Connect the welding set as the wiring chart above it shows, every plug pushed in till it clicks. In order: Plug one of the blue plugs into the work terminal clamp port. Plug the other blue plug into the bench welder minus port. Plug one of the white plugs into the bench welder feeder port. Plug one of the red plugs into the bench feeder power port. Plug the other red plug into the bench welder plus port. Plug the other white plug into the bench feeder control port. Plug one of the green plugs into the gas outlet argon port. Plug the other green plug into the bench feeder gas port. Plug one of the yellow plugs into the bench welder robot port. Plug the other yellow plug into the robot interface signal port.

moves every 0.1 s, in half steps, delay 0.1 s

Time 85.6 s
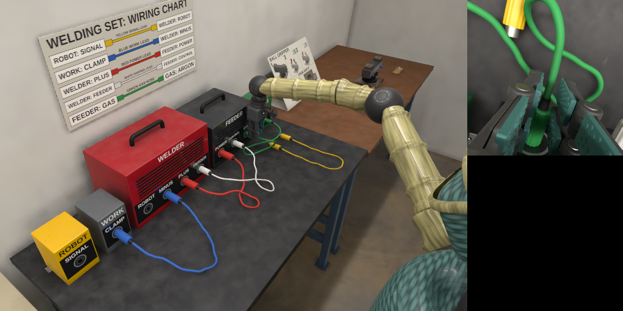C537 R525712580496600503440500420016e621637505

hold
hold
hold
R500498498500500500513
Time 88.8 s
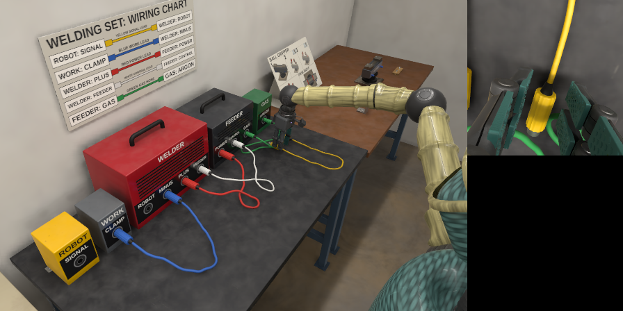C537 R553721575492599506438500422037e654638505

R498512500
hold
hold
R502504500502500498463
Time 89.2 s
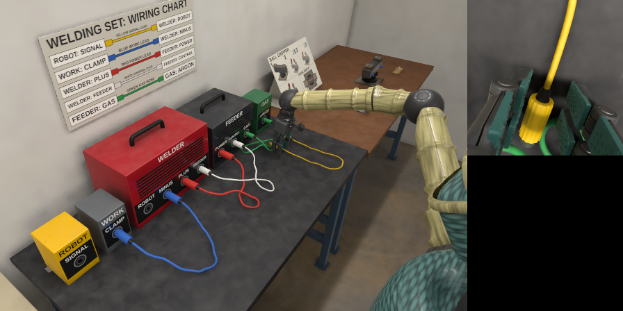C537 R552724575491599506438499421037e653639505

hold
hold
R500506500500500498500
hold
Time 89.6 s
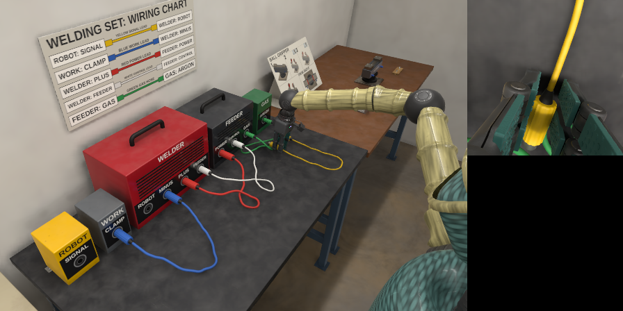C537 R552724575491599507438499421022e653639505

hold
R502482500
R504456499e505488495
R506422491e514476489
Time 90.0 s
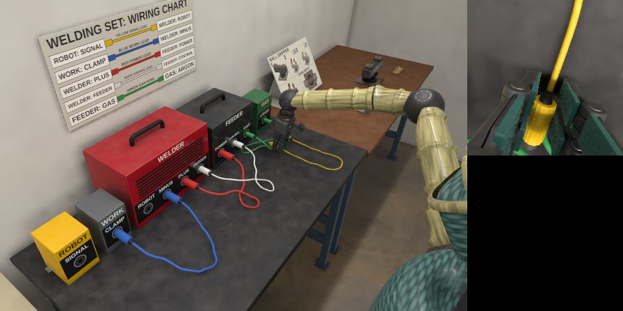C537 R552724575491599506438499421021e653638505

R509404476e525468484
R520412449e549470479
R531438424500498498500e565480478
R523468407498498498500e561488481
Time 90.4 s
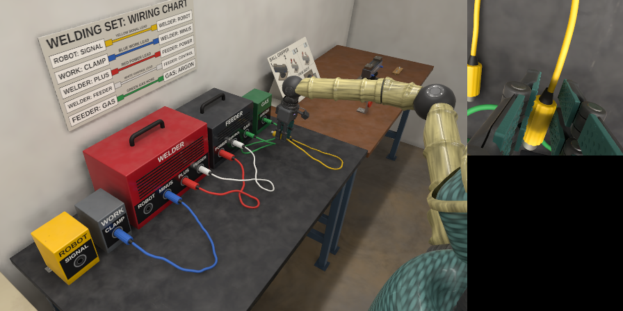C537 R554708572491599507438500421021e660633502

R503488397e542490485
R472498396e510484490
R448498401e480476494
R434496408498498498500e456468497
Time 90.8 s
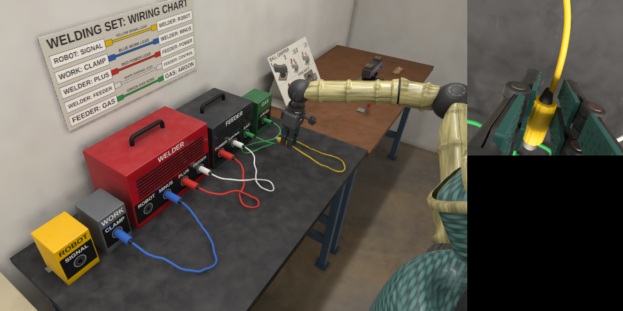C537 R557702552492599507439500421021e670630498

R427498415498498498500e444468497
R420498421e436468497
R418500423e430470496
R418498423e427470495
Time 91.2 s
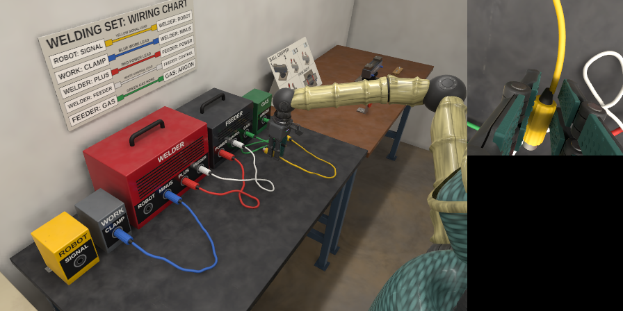C537 R540702531493600506439501421021e658623497

R418498423498500500500e425472491
R418498423e422474490
R419500425498498500500e422476488
R419498425e419476486
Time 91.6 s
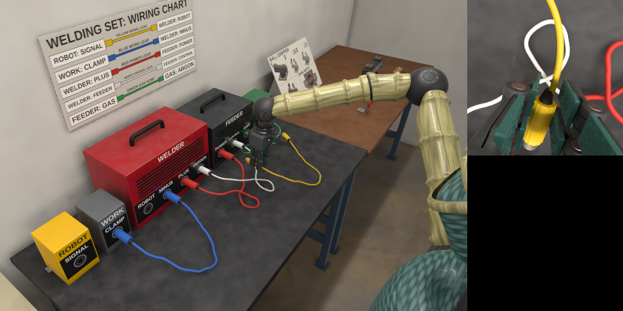C537 R522702515494600505439500421021e641616495

R418498423e419480482
R418500423e416482481
R419500425500500500500e415484477
R419498425e415486475
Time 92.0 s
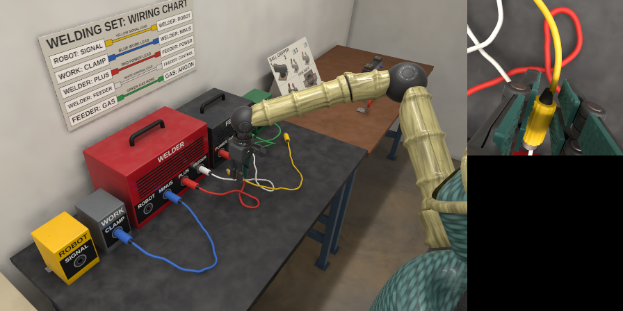C537 R504702498494600505440500420021e623611492

R419498425498498500500e417490473
R419498425e416492471
R419500425e416496469
R419498425500500500500e417498466
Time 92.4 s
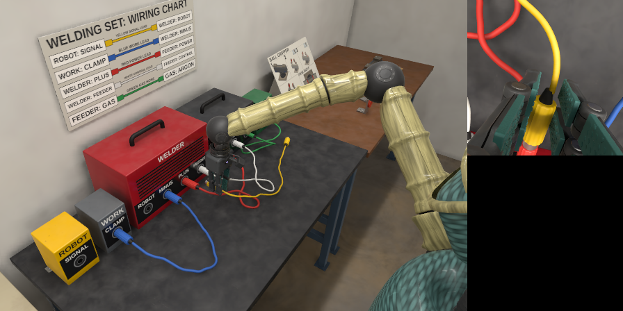C537 R489702484495600504441500420021e604609486

R419500427e416500462
R416502430e414504461
R415508434e414512461
R410518443498498500500
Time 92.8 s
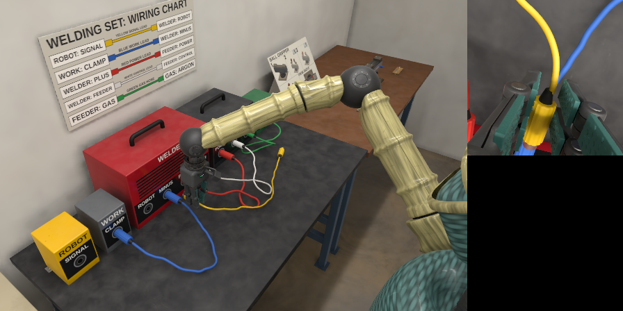C537 R468702466495600504441501419021e585609477

R409526458
R421530482
R441532500e446540487
R464526512
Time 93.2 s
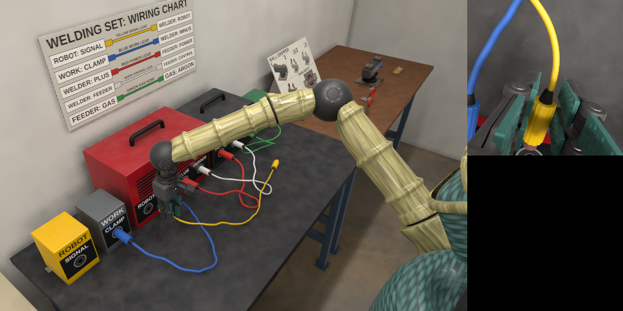C537 R449707457496600503442500419021e566615469

R479520515
R489508508
hold
hold
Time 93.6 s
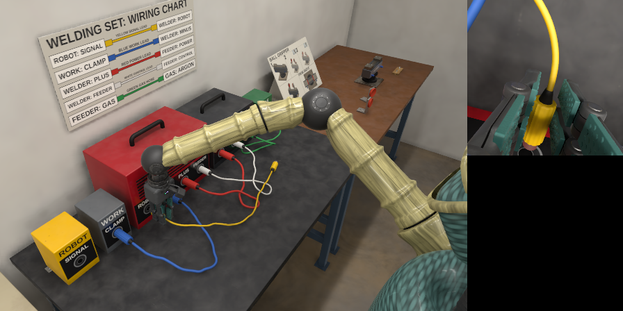C537 R443712459495600503442500419021e561620469

R502500502
hold
hold
hold
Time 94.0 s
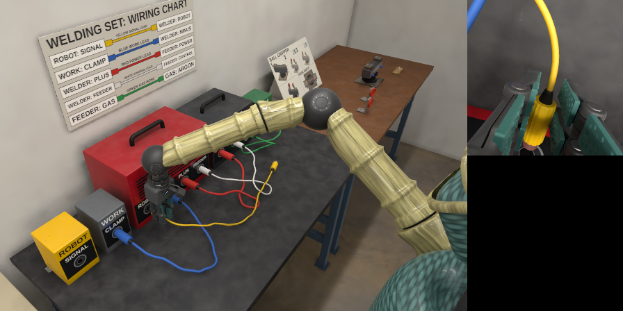C537 R443712460495600503442500419021e561620469

R500500500
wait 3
R495500503
R488502509500502500500
R482502512
R482500512
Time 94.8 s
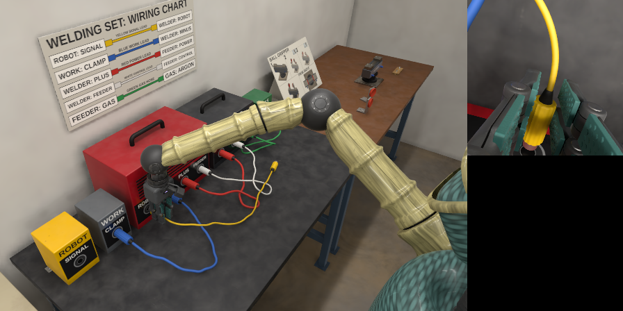C537 R443712460495600503441500419021e560621468

hold
R496500503
hold
hold
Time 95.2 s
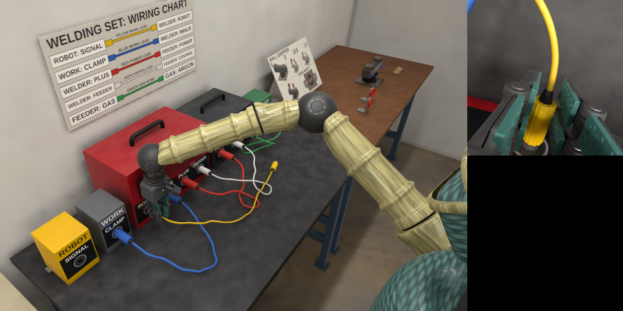C537 R440712462495600503441500419021e558622468

R489500508
R481500516
R482500514
hold
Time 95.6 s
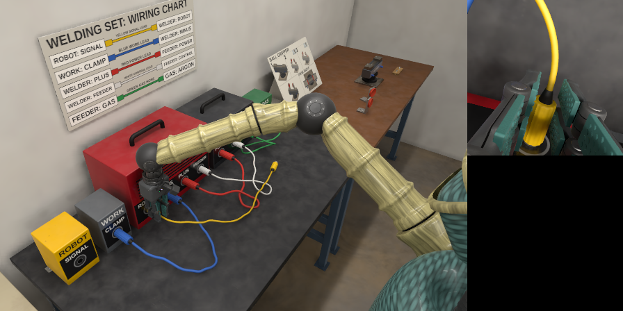C537 R439712463496600503441500419021e557623467

R500500502
R506500499e508498507
R505500497
hold
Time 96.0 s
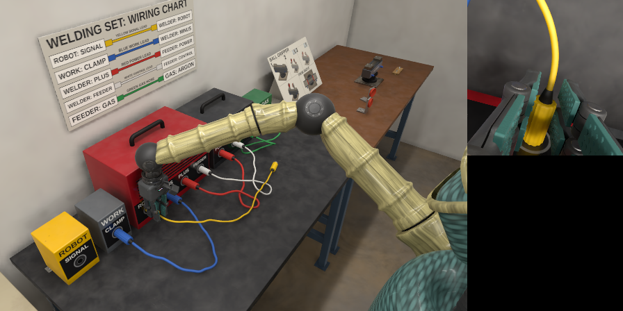C537 R438712463495600503441500419021e557623468

hold
R504500497500500498513
R502500500500500500500
R500500500
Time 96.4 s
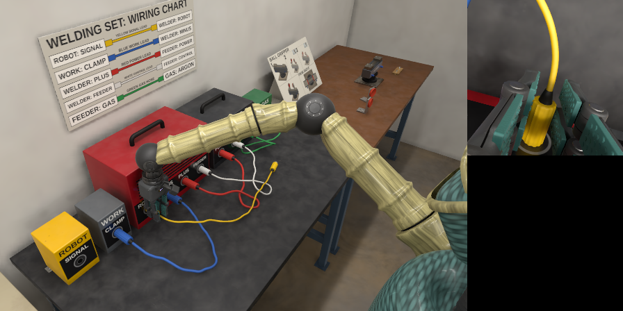C537 R438712463495600503441500419031e557623468

hold
hold
hold
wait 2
R507478496500500500512
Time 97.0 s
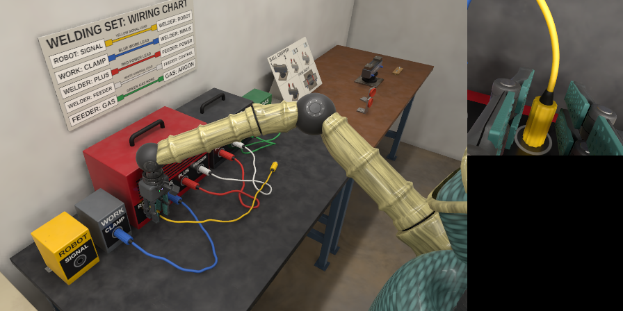C537 R438712464495600503441500419035e557623468

R520456500500502500500
R548446516500510500500e548460516
R574454540500520500500e571456528
R586470558500528500500e580458532
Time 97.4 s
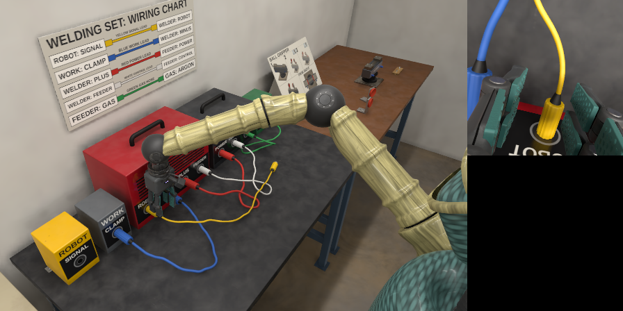C537 R446704466495600504437500422047e563618469

R590482561500532498500e580466532
R589492563500534498500e578472531
R590498567500534498500e578476529
R590500569500534498500e577480525
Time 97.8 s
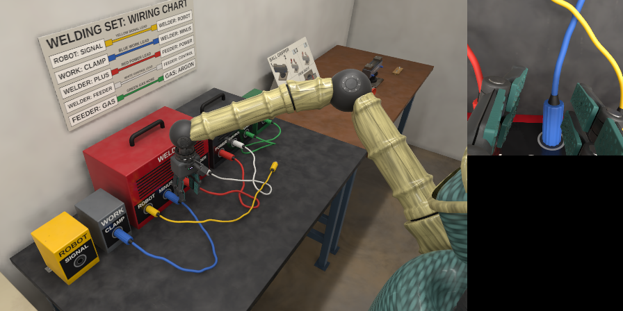C537 R462700477495600505422499437047e581610476

R588500567500534498500e574482523
R587500565502534498500e574484521
R587500565502532498500e574486519
R587500565500532498500e573488515
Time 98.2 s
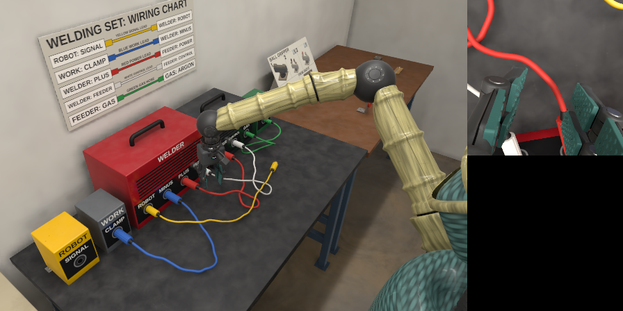C537 R484700494497600506408500462046e598606481

R586500568500534498500e570490514
R585500566500534498500e570492514
R587500565502532500500e570494512
R587500565502532498500e569496508
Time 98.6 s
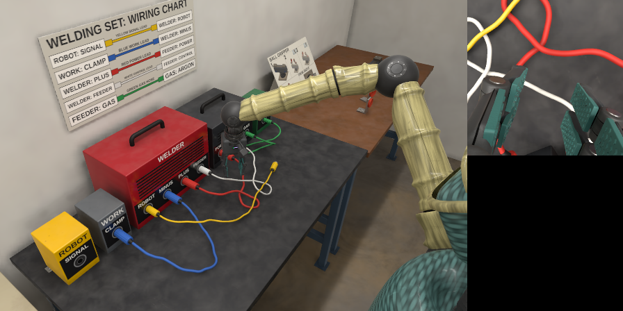C537 R504701508498600506401499486047e614604485

R587500565500532498500e565498507
R585504566500534498500e565500507
R585508566502534498500e561504508
R585518564502532498500e557508508
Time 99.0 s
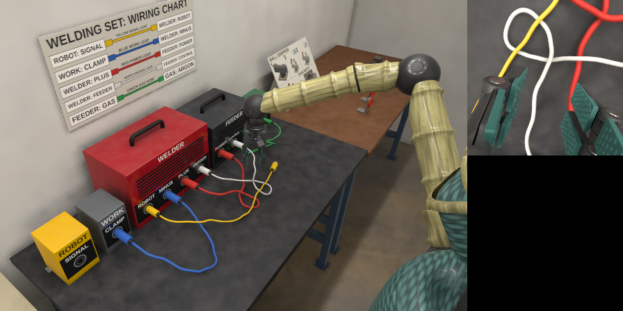C537 R521701521500600506400499508046e629603487

R580530559502532498500e549510510
R561540546500526500500
R541544530500520500500
R522538516
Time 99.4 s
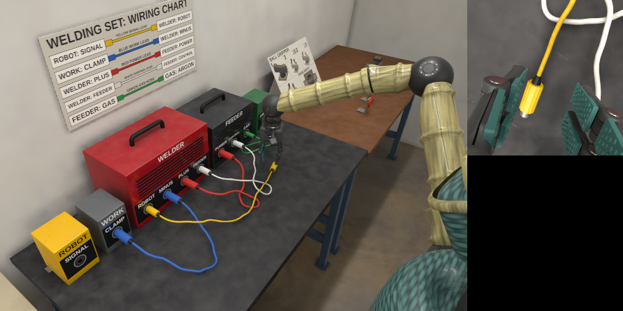C537 R538709535501600506405499532047e640606489

R509526506
R502512500502500498500
R500504498
hold
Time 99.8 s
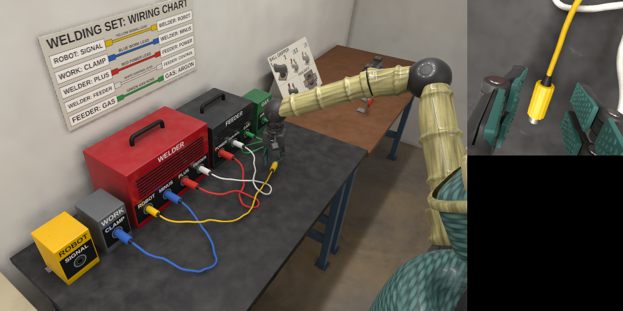C537 R541714536502600506406500535047e640608490

hold
hold
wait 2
R498496498
hold
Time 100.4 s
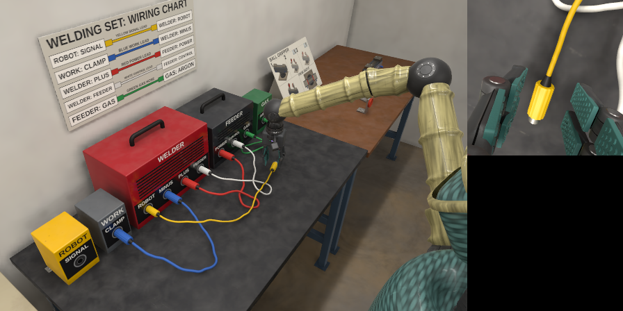C537 R541714536503600507406500535047e640608490

hold
hold
R502522500498500502490e504516511
R502546502496500503500e504528518
R503556504e495528517
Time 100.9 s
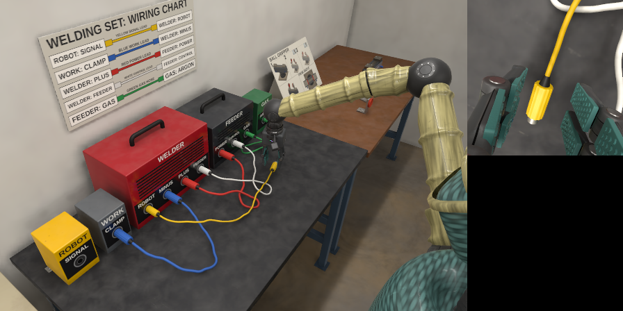C537 R540714536502600507406500535047e640609491

R502548502498500500500
R500528498
hold
R500500498
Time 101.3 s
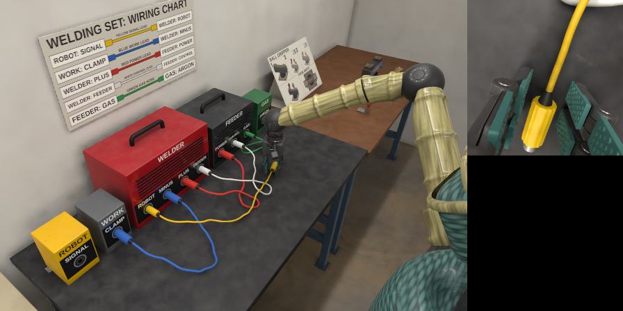C537 R541725537502600504406500535037e639613494

R500500498500500500463
hold
hold
hold
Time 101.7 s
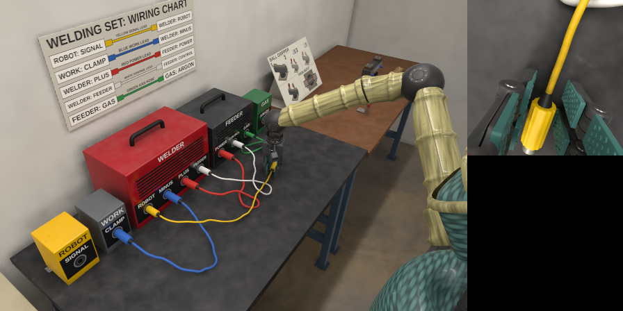C537 R541725536501600504406500535029e639613494

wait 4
R502500500
hold
hold
hold
R500476500
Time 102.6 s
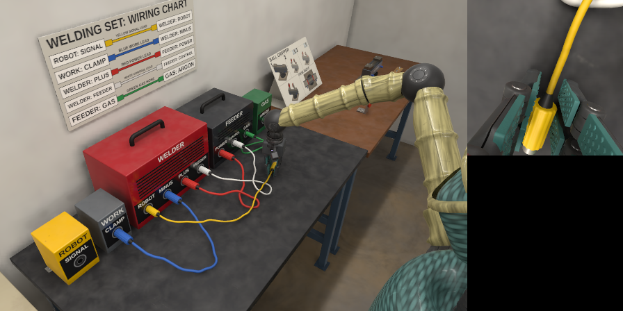C537 R541725536501600504406500535021e639613494

R497450496500498500500
R484424483500492500500e511474483
R470412465502486500500e502470479
R452424447502480500500e483468477
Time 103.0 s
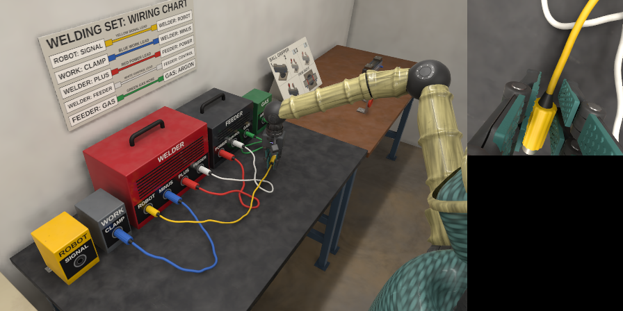C537 R539713534501600505405499531021e641610491

R438444431500480500500e465470479
R428468421500480498500e451476482
R425484418500480500500e446482485
R425494418500478500500e444486485
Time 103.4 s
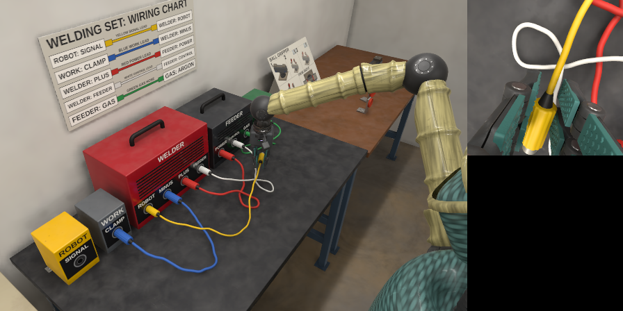C537 R525703519501600506401500516021e634603487

R425494418500478502500e442488486
R425498418500480502500e439490484
R425500418500480500500e437492483
R427500417498480500500e435494481
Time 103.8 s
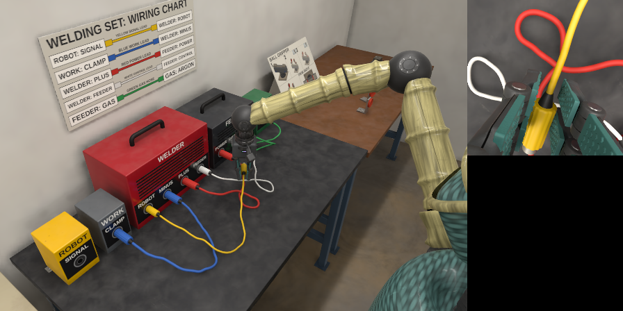C537 R509702501500600507400500501021e621600483

R425500418498480500500e434496479
R425498418500478502500e434498477
R425498418500478502500e433500475
R425498418500480502500e433500473
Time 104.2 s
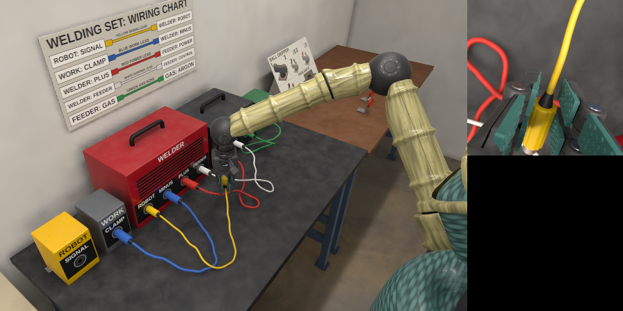C537 R492703483499600507401500484021e605599478

R425498418500480502500e431502474
R427500417500480502500e431506472
R427498417500480500500e430508470
R425500418500478500500e429510466
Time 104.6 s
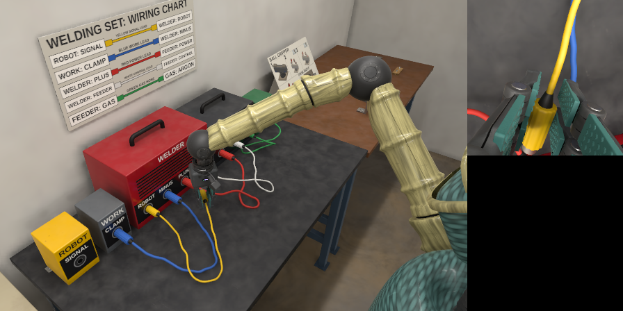C537 R476702465498600507405500469021e590599472

R425500418500478502500e431510463
R425500418500480502500e431514463
R425498418500480502500e433516461
R425500418498480502500e432518459
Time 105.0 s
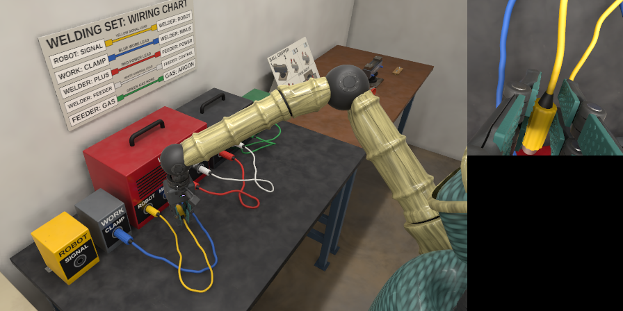C537 R459702447497600507411501455021e574602464

R425500418500480502500e432522457
R427498417500480502500
R427500417500478502500
R425500418500478502500e434528449
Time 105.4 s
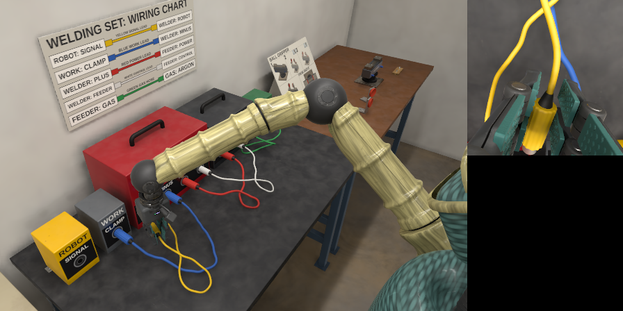C537 R443702429496600506419500441021e558606454

R423502418500480502500e434536450
R422504422500480502500e434540447
R419510427500480502500e431546443
R413520439500480502500e430558441
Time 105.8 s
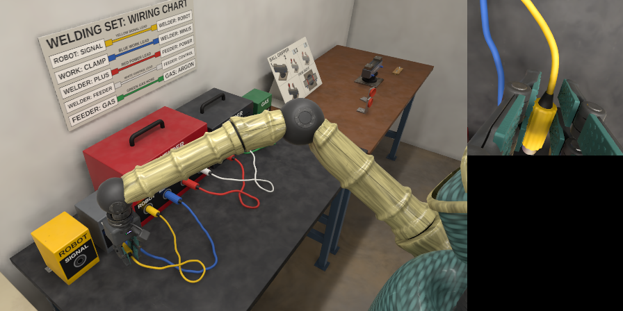C537 R426703412494600506430500429021e543614442

R412530453500480502500e431568443
R426538479500484502500
R443540500501490504500
R464532512
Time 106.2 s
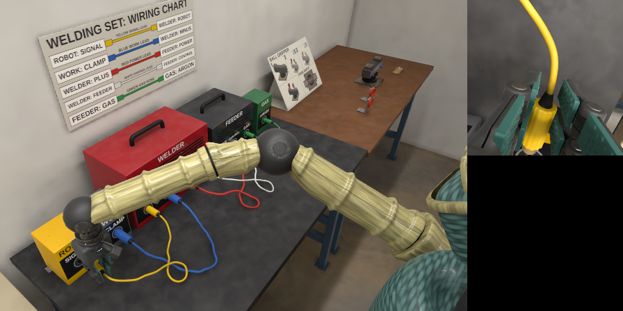C537 R409710404494600505440500420021e528628430

R481522514500498502500
R492510512
R497502505
hold
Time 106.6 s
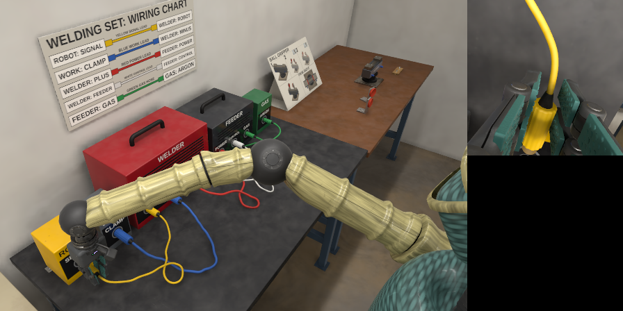C537 R405714406493600505441500419021e524634428

hold
R491500508
R481502514
R479502515
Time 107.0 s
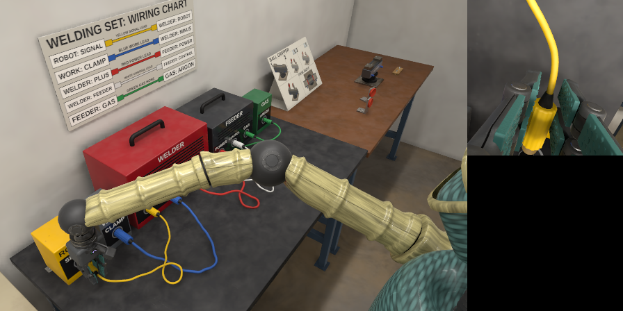C537 R403714407493600505441500419021e524635428

R482500512
hold
R496500503
R498500502
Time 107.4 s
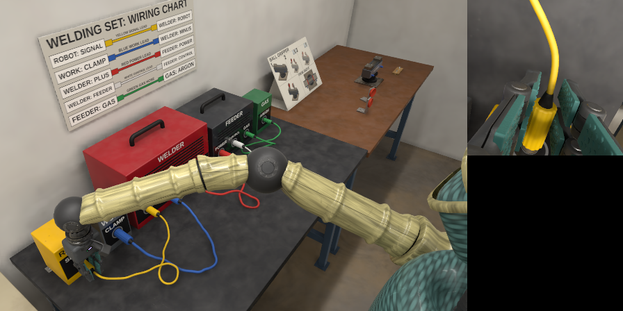C537 R400714409493600505441500419021e522639426

hold
R498500502
R488500511
R479500517
R482500514
hold
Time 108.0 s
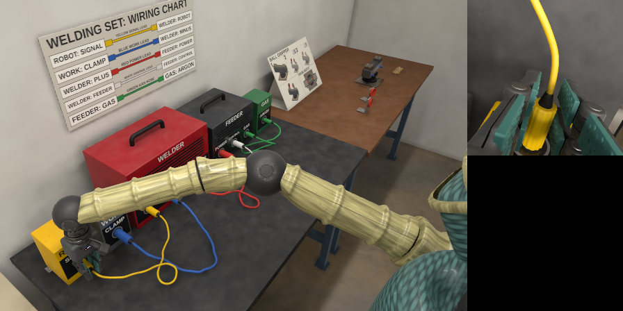C537 R399714410493600505441500419021e520641424

R498500502502500502500
R504500499
hold
hold
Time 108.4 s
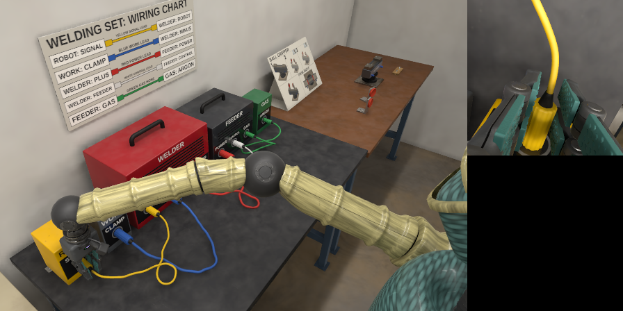C537 R399714410493600505441500419021e521640424

R502500500500502500513
hold
R500500502
Re499508504
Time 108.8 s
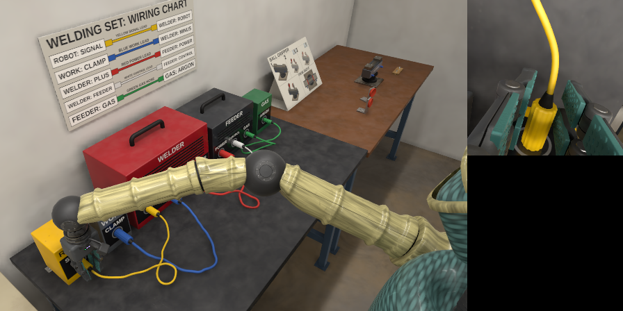C537 R399714410493600505441500420034e521640425

hold
hold
R500498498
hold
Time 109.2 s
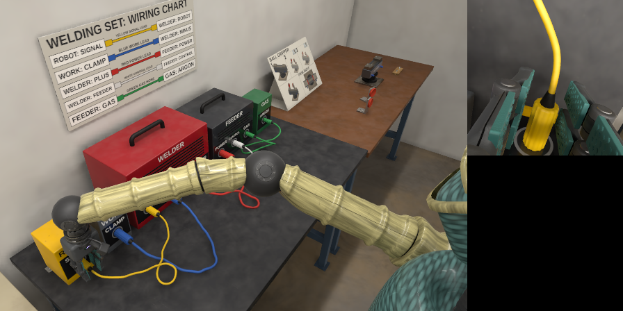C537 R399714410493600506440500420034e521641425

hold
hold
R505478497500500500504
R512454491
